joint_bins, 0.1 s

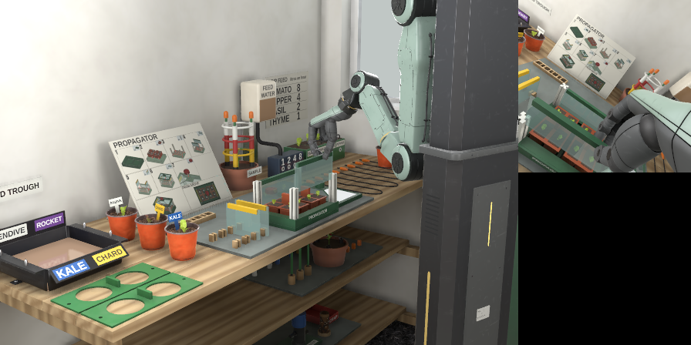R joints 14 -6 133 22 -94 -25, 472 5 220, 1 5 -100, 94 35 3, 5, tips 19 44 148, 30 68 150, 8 68 149, -14 51 67. Torso joints 746. Camera -1167 1240 684, 83 -51 -25, -52 -85 -1

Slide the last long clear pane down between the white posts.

128 125 122 128 136 125 0 128 128 128 128 128 128 128 128 128 128 128 128 128
